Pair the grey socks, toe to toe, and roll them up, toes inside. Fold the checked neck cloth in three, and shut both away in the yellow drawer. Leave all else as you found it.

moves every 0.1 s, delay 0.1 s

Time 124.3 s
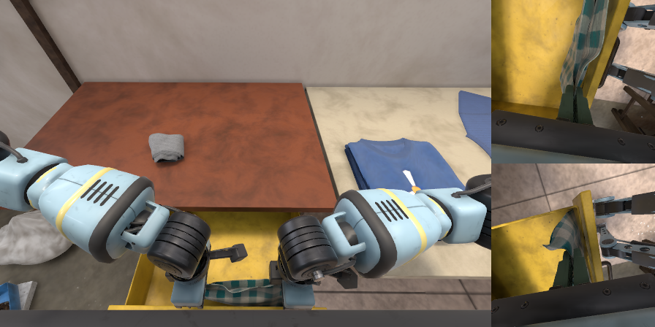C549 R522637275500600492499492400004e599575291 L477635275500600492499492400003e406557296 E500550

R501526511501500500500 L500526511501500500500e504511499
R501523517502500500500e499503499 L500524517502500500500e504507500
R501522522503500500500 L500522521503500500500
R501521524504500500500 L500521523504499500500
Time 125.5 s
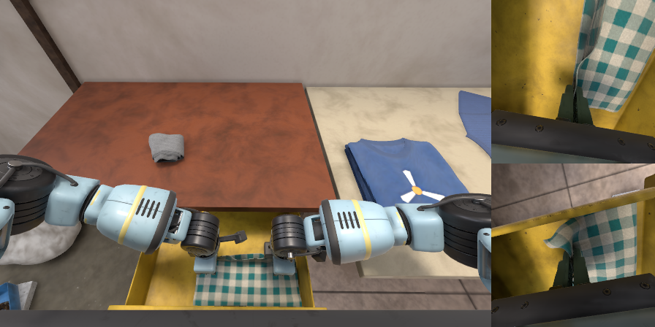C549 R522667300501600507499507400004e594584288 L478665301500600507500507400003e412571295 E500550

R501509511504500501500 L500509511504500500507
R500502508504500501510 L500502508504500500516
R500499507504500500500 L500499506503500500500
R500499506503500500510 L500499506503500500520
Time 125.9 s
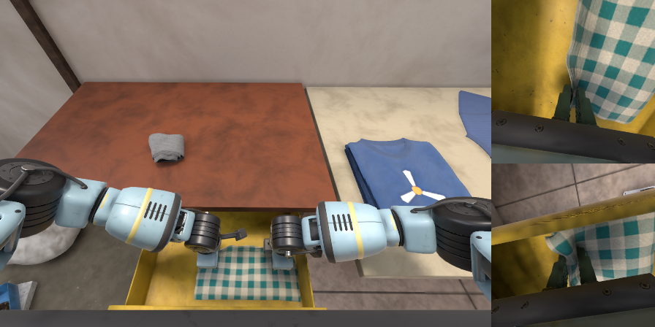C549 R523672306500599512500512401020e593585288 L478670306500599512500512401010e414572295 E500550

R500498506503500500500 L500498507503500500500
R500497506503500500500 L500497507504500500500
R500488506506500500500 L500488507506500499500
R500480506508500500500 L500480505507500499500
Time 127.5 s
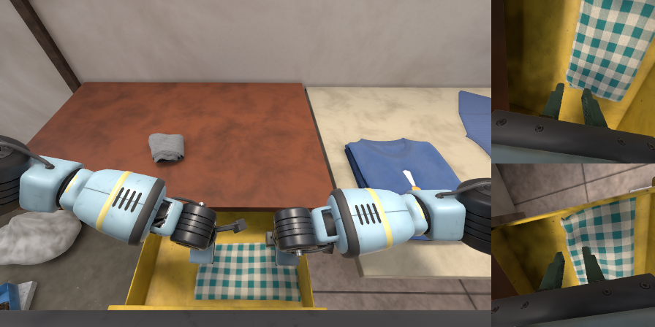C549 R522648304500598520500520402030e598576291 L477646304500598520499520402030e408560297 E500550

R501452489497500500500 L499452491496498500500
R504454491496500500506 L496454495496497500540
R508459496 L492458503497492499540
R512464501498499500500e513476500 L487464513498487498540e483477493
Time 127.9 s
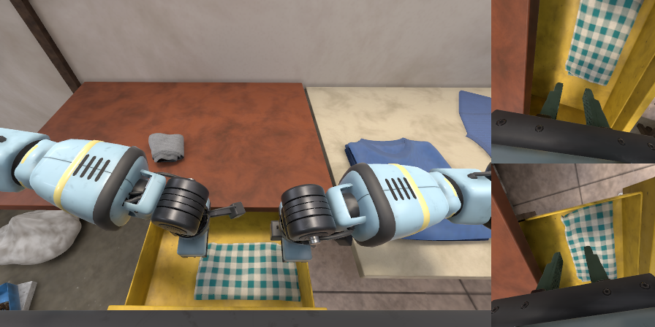C549 R524627299500599516500516401036e601567293 L476625301500599516504516401041e403548297 E500550

R518471507498498499500 L482471524499482498533e480481490
R523476512499498499500 L477476533499478497500e477486487
R525479514500498500500 L474480538499475496500e479490487
R526481515500498500500 L473482540500473497500
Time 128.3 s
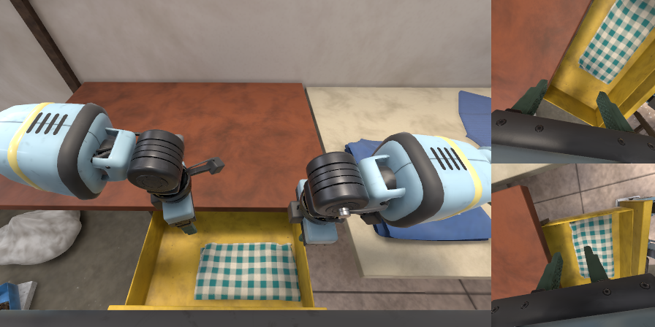C549 R533615303500599514503514401036e609557291 L467613313500599514533513407081e395540292 E500550

R527482516500498500500 L472482542500473497500
R527482516500498500500 L473482543500473497500
R523485514500498499500 L476485542500472498500
R519487512500498499500 L479488542500472500500e508494505
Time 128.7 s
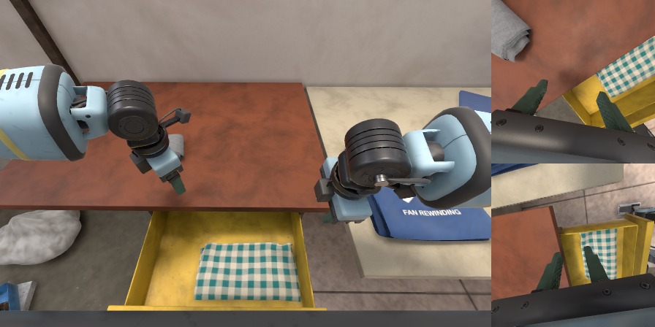C549 R544606310500599514506514401036e619551285 L456604331500599513569510428081e388537288 E500550

R515490509 L483492543499472502500e517495511
R511493506 L487495544499471503500e524498515
R506497504 L491499543498471504500e532501519
R502499502500499500500 L494501542497472505500e540503521
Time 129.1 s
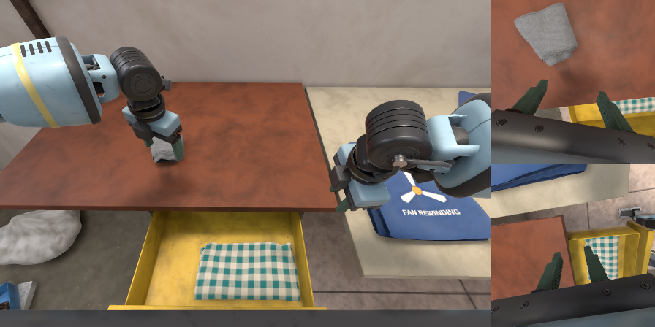C549 R550603314500599514508514401036e623548281 L448601351492599509593511465081e395536292 E500550

R501500501 L496503538497475505500e542505519
R501499500500500500500 L498502533498478504500
R500500500 L498502528498481504500
L499501518499488503500
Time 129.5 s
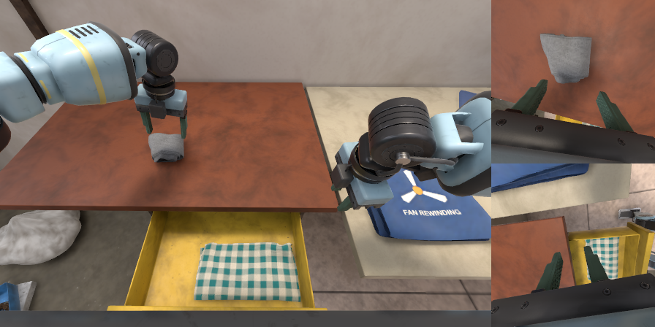C549 R550602314500599514509514401036e624548280 L446601367484599500599516501081e412538300 E500550

hold
hold
L500500500501500500500
hold
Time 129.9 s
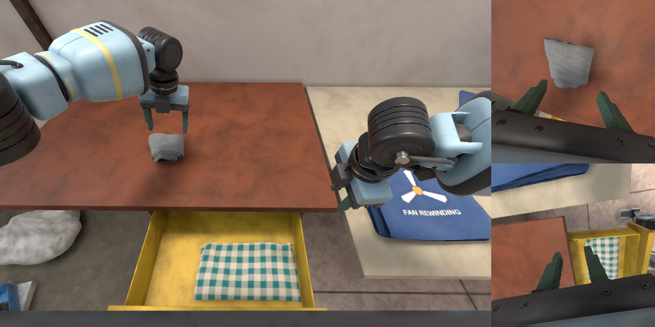C549 R550602314500599514509514401036e624548281 L446601370483598498598517508081e420540302 E500550

hold
hold
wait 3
L500518500500498500500
L499535501500497500500
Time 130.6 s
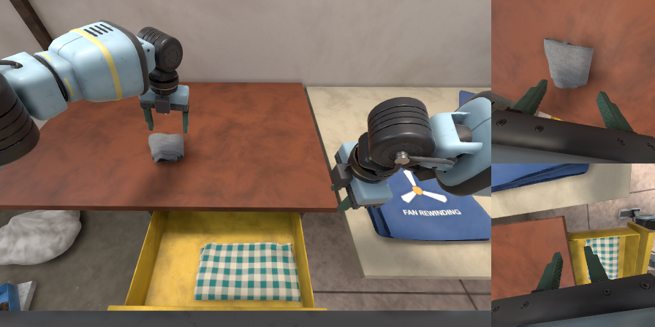C549 R550602314500599514509514401036e624548281 L446602370483599499598517509081e420540302 E500550

L499537500499498500500
L500528500
R501499500 L501524500
L500522500
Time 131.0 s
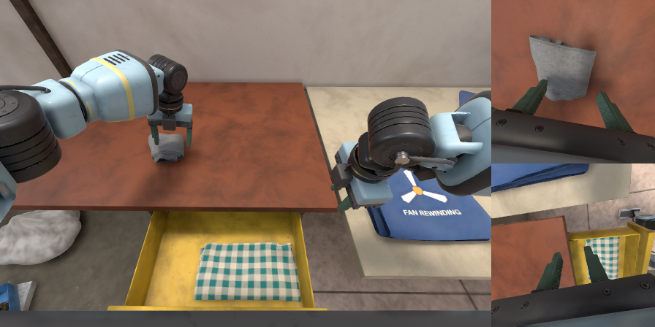C549 R550602314500599514509514401036e624548281 L446616370483599498598517511081e423548303 E500550

L500522500e506509500
L500520500501500500485e506508500
L498513500e501506499
L496504499500500500481
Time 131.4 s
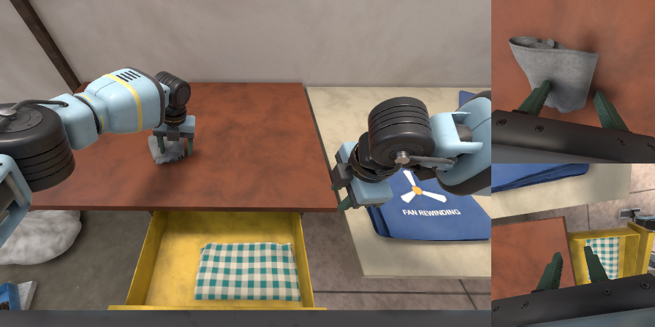C549 R550602314500599514508514401036e624548281 L446626371483598498598517511067e425553303 E500550

L494502499
L495502499500500500490
L495503499500500499490
L495503499500500499490
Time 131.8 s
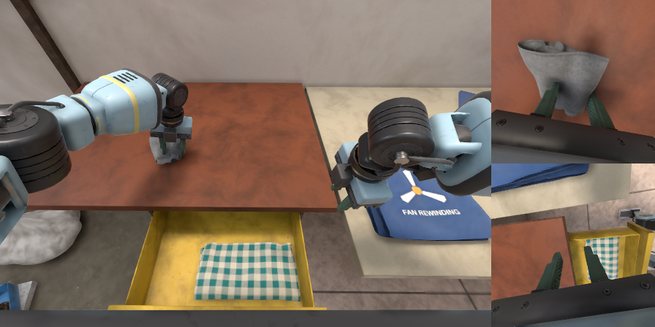C549 R550603314500599514509514401036e624548281 L444626370482598498598518511044e424553303 E500550

L494503499499500500490
L495504499499500499490
L494504499500500499490
L494504499500500499490
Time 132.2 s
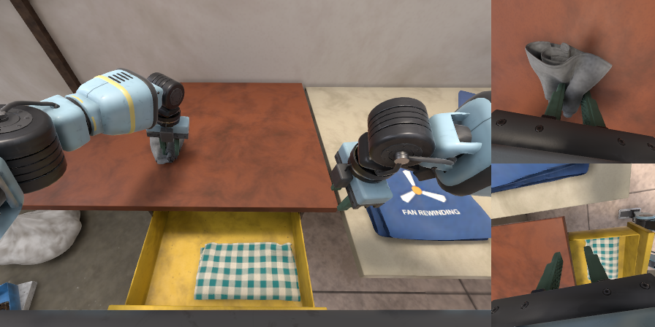C549 R550603314500599514509514401036e624548281 L441625370483598498598518512025e422553302 E500550

L493505499499500500490
L493505499499500500491
L494504499500500500491
L495503499500500500492
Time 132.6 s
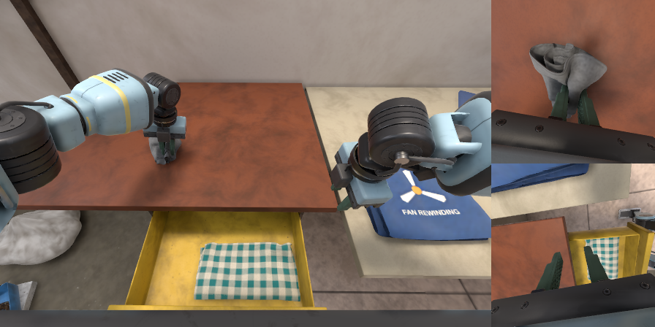C549 R550603314500599514509514401036e624548281 L439625370483598498598517512014e420553302 E500550

L496503499499500500493
L497503499499500500493
hold
hold
hold
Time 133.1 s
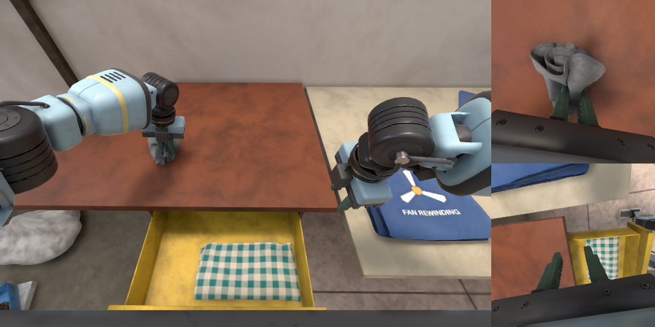C549 R550603314500599514509514401036e624548281 L439625370483599498598517511013e419553302 E500550

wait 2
L497490499500500499500
L496477499
L497471495500502498500
L499473489500505497500e476480494
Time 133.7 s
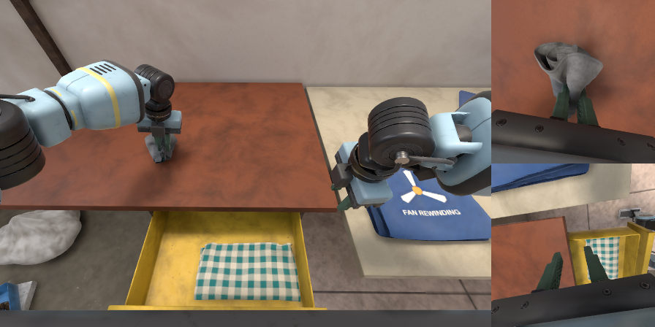C549 R550602314500599514509514401036e624548280 L438619369484599498598516511013e416550301 E500550

L499476481501509497500
L500478471502512496500
L501480464502515496500
L501482461501517496500
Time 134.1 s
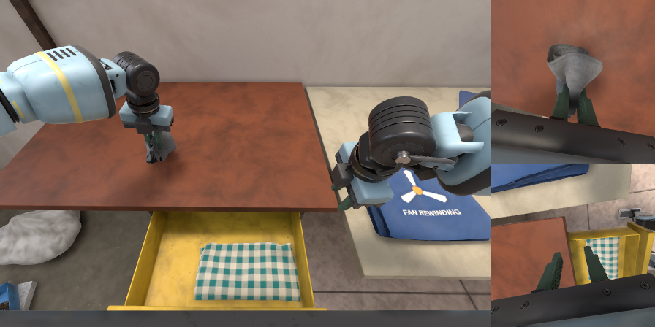C549 R550602314500599514509514401036e624548280 L438608359489599503599511496013e402541296 E500550

R500501500 L502483460501519496500e465489477
L502483459501519496500e468489476
L501483458501518496500e470492475
L501484462501517497500e475494477
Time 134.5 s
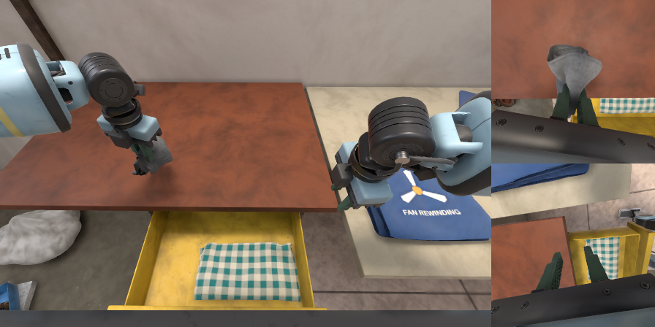C549 R550602314500599514509514401036e624548281 L439601340496600508595506470013e386537286 E500550

L501491476501511498500
hold
hold
L501500501499501500500
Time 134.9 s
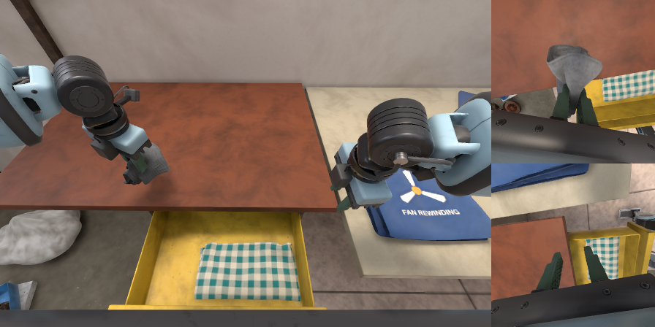C549 R550603314500599514508514401036e624548281 L439598332500600509591504459013e379536279 E500550

hold
L500500500500501500500
L499500500
hold
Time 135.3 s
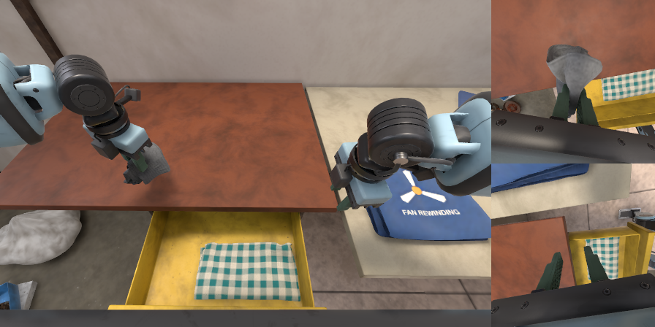C549 R550603314500599514509514401036e624548281 L439598332500600509591504458013e379536279 E500550

hold
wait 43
L506502487502512501500
L512505473503523503500
L514506468503526503500
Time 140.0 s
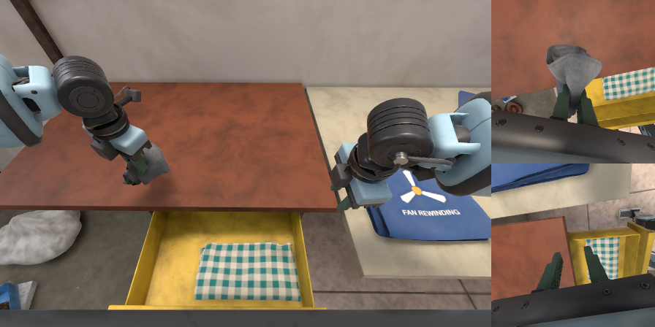C549 R550603314500599514509514401036e624548280 L440598330500600510587505452013e378536278 E500550

L514507469502526503500
L513510471502526503500e498500498
L512513474503525504500e499501500
L509518477503523504500e500505501
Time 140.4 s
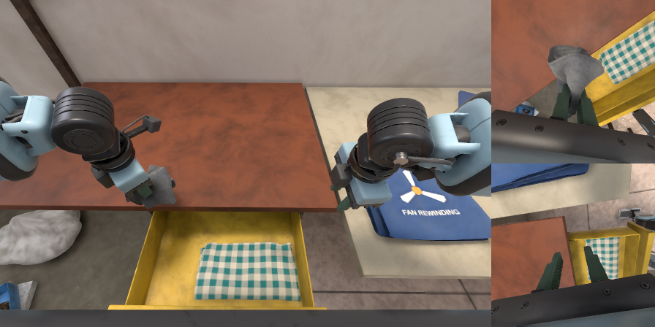C549 R550603314500599514509514401036e624548281 L446602316500599514562511422013e376537277 E500550

L507524480503522503500
L505529485503520503500
L504534489503519504500
L502537492503518504500
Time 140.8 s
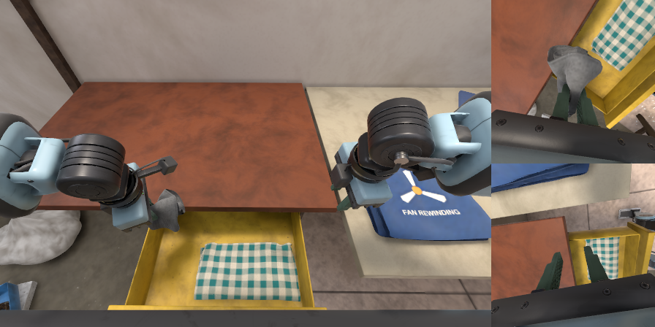C549 R550603314500599514509514401036e624548281 L449612307500598519533518407013e377541277 E500550

L500540495503516503500e504519503
L500539497503513503500e504517504
L500537497503511502500e506517504
L500536498502508502500
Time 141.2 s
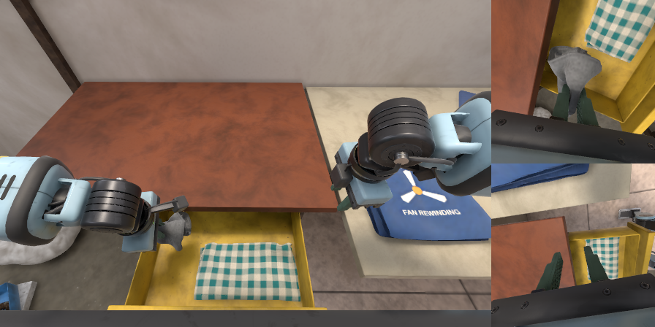C549 R550603314500599514509514401036e624548281 L450629305500597524509524403013e379549279 E500550

L500534499502506501500
L500531500
L499531500
L500529500
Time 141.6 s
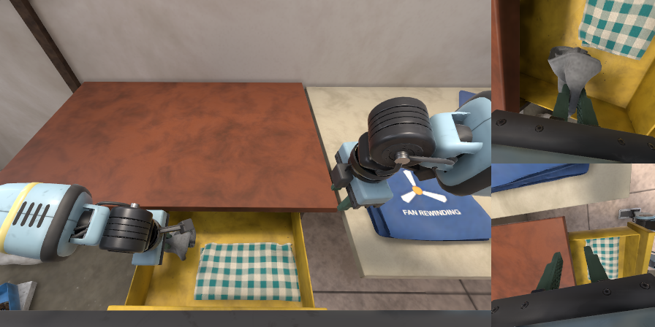C549 R550602314500599514509514401036e624548281 L450644304500596526500526404013e381557280 E500550

L500527498500501501500
L500524495498501501500e507511503
L499521491496501500500e506508502
L499518487494500500500e504507501
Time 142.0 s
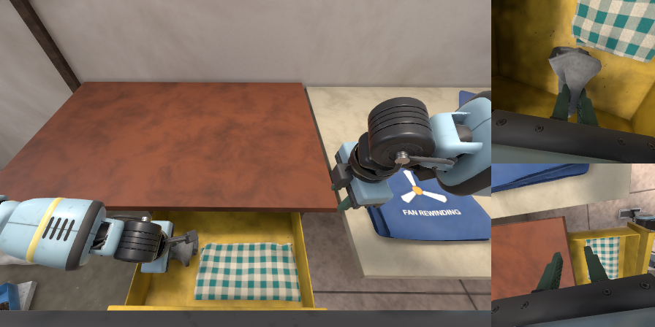C549 R550602314500599514509514401036e624548281 L450657303500597525500525403013e384564281 E500550

L500516484493500500500e504507501
L500514481492501500500
L500512481492501500510
L500507487495500500500
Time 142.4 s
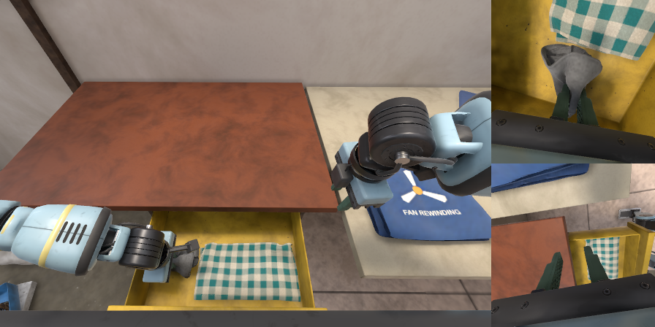C549 R550602314500599514509514401036e624548280 L450664297500599515500515401013e386567281 E500550

L500502494498500500507
L500499497
L500499497500500500512
L500499497
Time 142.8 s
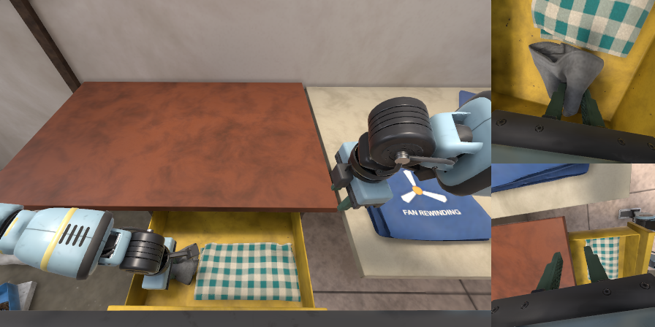C549 R550602314500599514509514401036e624548280 L450666293500599510500510401025e386568281 E500550

L500499497
hold
hold
hold
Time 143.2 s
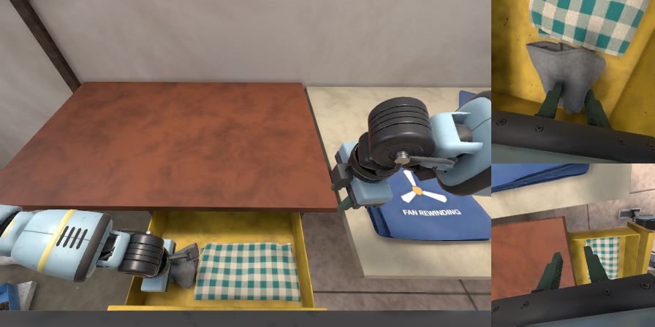C549 R550602314500599514509514401036e624548280 L450665292500599511500511401038e386568280 E500550

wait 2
L500487498499500500500
R499500499 L500473497498500500500
R496500495 L500466498498500500500
R492502490499501500500 L500465499498500500500e494477501
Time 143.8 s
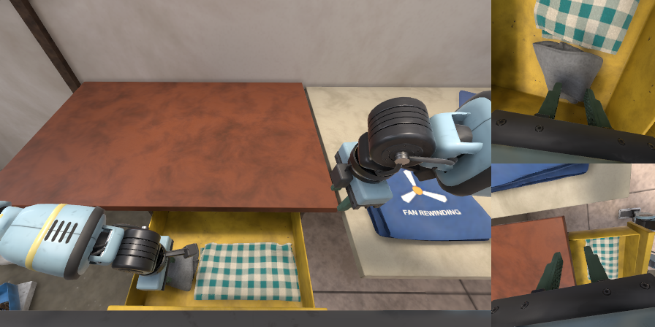C549 R550602314500599514508514401036e624548281 L450658291500600509500509400037e384565280 E500550

R485504480499502500500 L501461502
R477505471499502500500 L500457504
R471506463499503500500 L500454505
R468507459499503500500e475506521 L499454508
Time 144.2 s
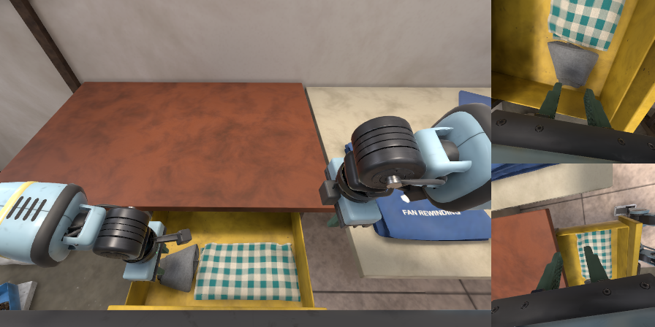C549 R542604303500599513506513401036e620550284 L450640292500600508500508400037e380554280 E500550

R467509460498503501500 L497457510499499500500
R466511462498503501500 L494461513500497500500e492475493
R464514463498502500500 L490466516501496500500e492479491
R463515465 L485471520501495500500e490484488
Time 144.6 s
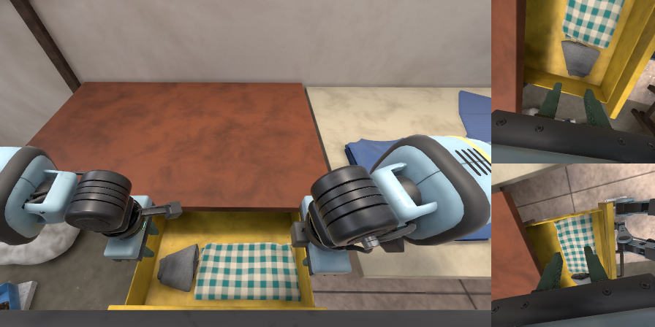C549 R527609286500599511501511401036e606554293 L448621297500600508502508400037e376543277 E500550

R462518468499501500500 L481478523501493499500e489487486
R461519470498501500500 L478482526501492499500e488490485
R460521471 L476486528501491499500
R460522471 L475487529502491499500
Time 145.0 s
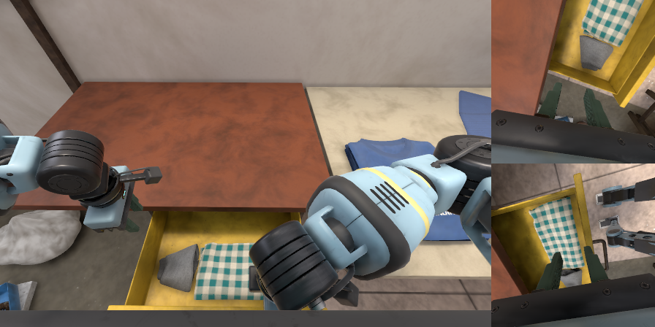C549 R510617271500600508500508400036e583563301 L439611307500600510513509401037e372537271 E500550

R460522472499500501500 L474487529502491499500
R460522471498500501500 L474487529502491499500
R460522471498500500500 L474487529502490500500
R463520474 L476488526502491500500
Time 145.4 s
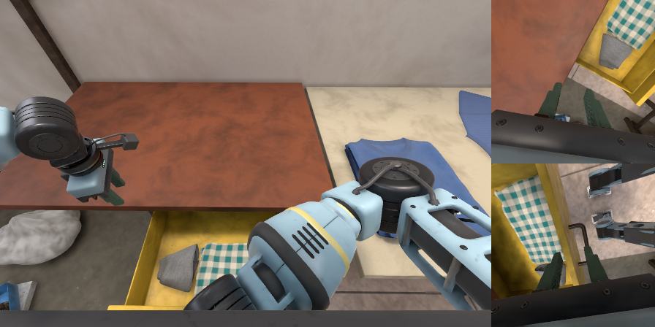C549 R493626258500600506500506400036e559574299 L428605320501599512527512405037e368536266 E500550

R477512484 L486493516501495500500
R493503495499500501500 L496498505
hold
R501500501
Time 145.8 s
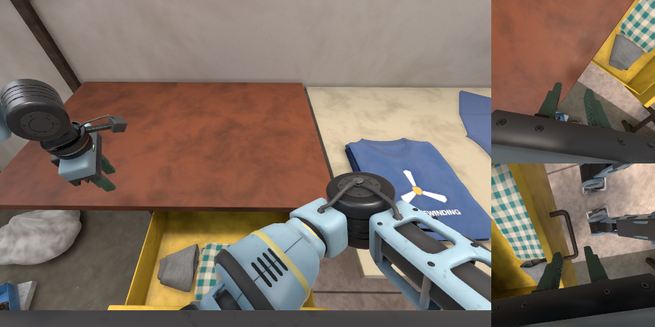C549 R485631252500600505499505400036e547579295 L423603326500599514534513407037e368535265 E500550

R500503500501500500500
R500516500505500500500
R500530500509500500500 L500500500
R501534500510500500500
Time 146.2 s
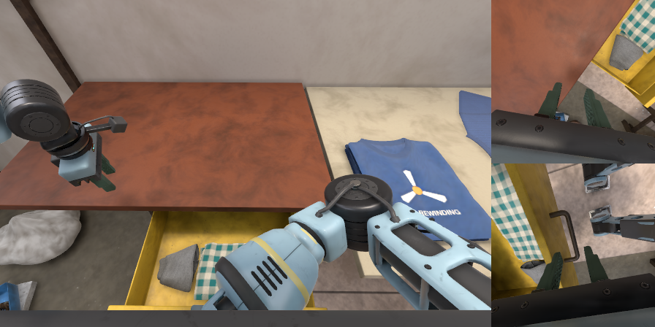C549 R485636252500599510499510401036e547580295 L423603326500599514533513407037e368535265 E500550

R501533500509499500500
R500531502507499500500
R500528503505500500500
R501525505504500500500
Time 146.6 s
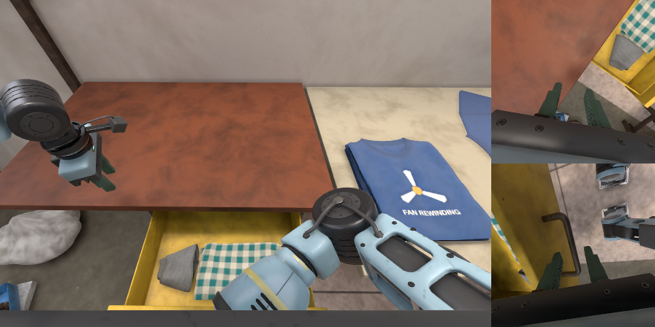C549 R485650252500597522500522403036e543585291 L423603326500599514533513407037e368536265 E500550

R501523505503500500464
R500514504
R500505501
R500502500
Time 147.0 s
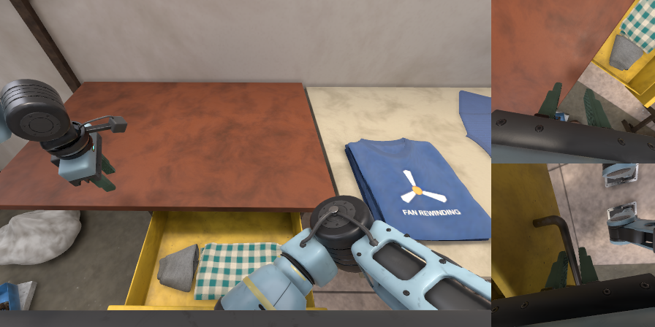C549 R485658255500596526500526404013e543588289 L423603326500599514533513407037e368536265 E500550

hold
R500503499 L500500500
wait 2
R501503519505500500500
R501503539511500500500e501487509
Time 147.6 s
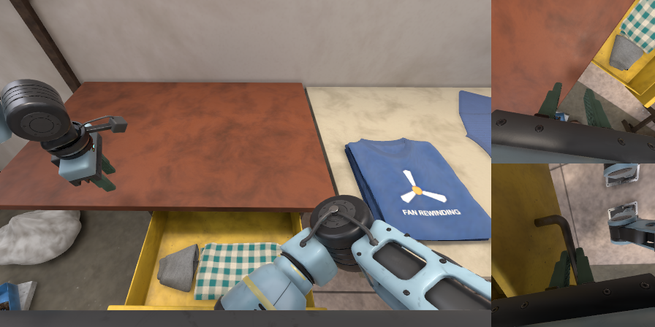C549 R485658255500596526500526404012e543588289 L423603326500599514533513407037e368536265 E500550

R501503557516501500500
R501502559517501500500
R502502558517501500500
R502501557516501499500
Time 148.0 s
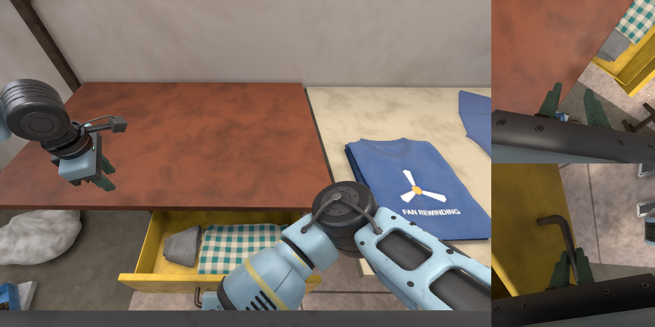C549 R484658274499589545500545411012e543583293 L423603326500599514533513407037e368536265 E500550

R502501556516501499500
R502500557516501499500
R502500553514501500500
R502500549513501500500
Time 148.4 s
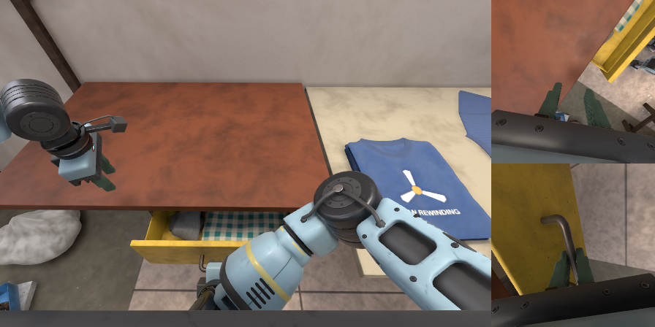C549 R484658294500578563500563422012e544579295 L423603326500599514533513407037e368536266 E500550

R502499544511501500500
R503499539509501500500
R503499536507501500500
R503499532506501499500
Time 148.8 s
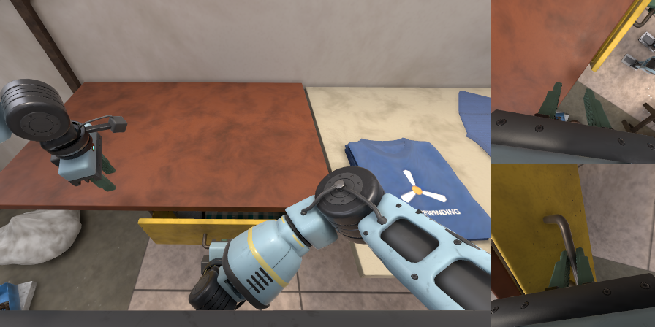C549 R484657309499569572500572431012e544577296 L423603326500599514533513407037e368536266 E500550

R503499530506501499500e498494502
R503499528505501500500
R503499521
hold
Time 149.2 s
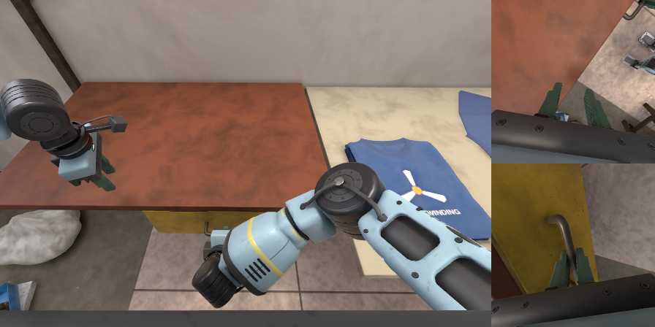C549 R484657317500566575500575434012e544575297 L423603326500599514533513407037e368536266 E500550

hold
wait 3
R503499512503501500524
R503499511
R501501504501500500500
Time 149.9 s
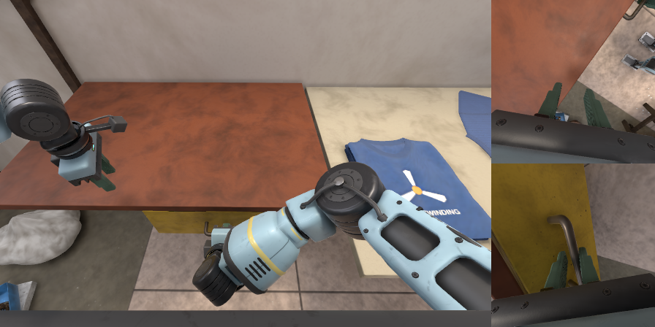C549 R485657319500565576500576435026e544575296 L423603326500599514533513407037e368536265 E500550

R500498503
R500498502
R500496499
R500488489
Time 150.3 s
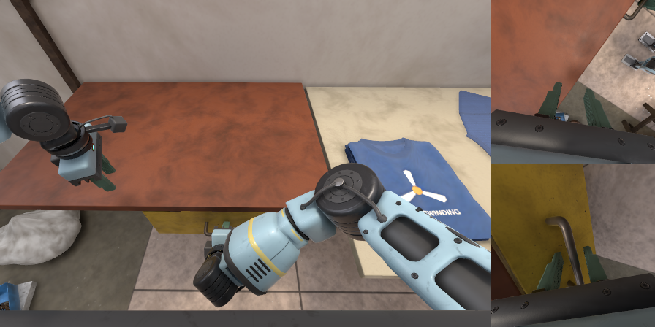C549 R485658318500565576500576435035e544575296 L423603326500599514533513407037e368536265 E500550

R500481477
R499478472
R499477470
R499476470499500500500
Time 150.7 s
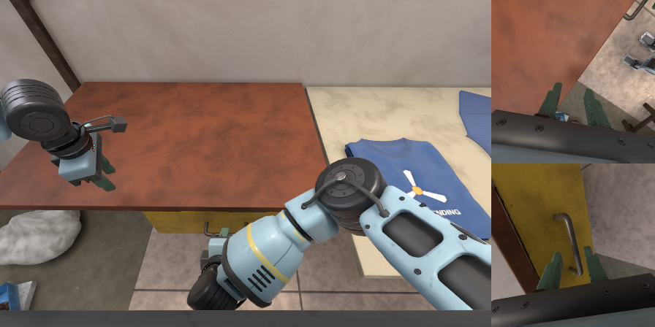C549 R485649308500564577500577436036e544573297 L423603326500599514533513407037e368536265 E500550

R499475470498500500500
R499475468497501499500
R499474467496501499500
R499473467496500500500e487488500
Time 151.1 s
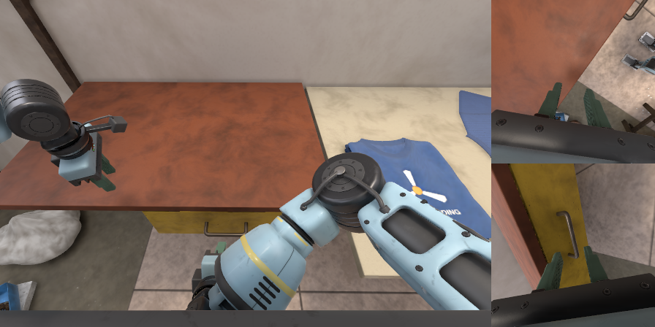C549 R485638294500567574500574433036e542571297 L423603326500599514533513407037e368536265 E500550

R499475469496500500500e483483500
R499485481e489489500
R500496494
hold
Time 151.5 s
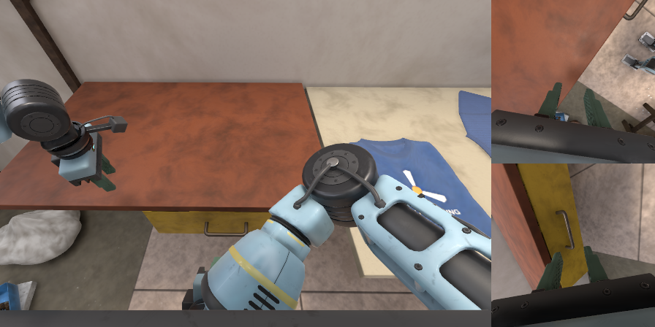C549 R485630283500570571500571430036e537566297 L423603326500599514533513407037e368536265 E500550

hold
hold
hold
hold
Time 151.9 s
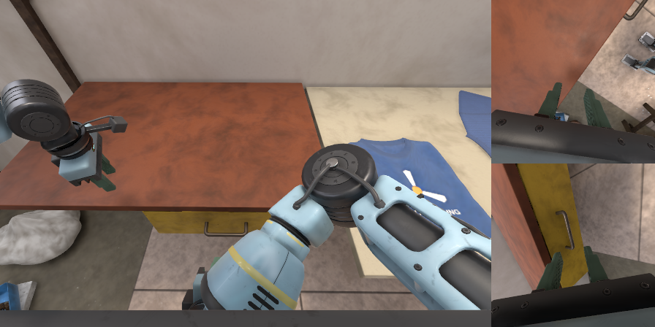C549 R485630284500570571500571430036e536566297 L423603326500599514533513407037e368536265 E500550

hold
hold
hold
hold
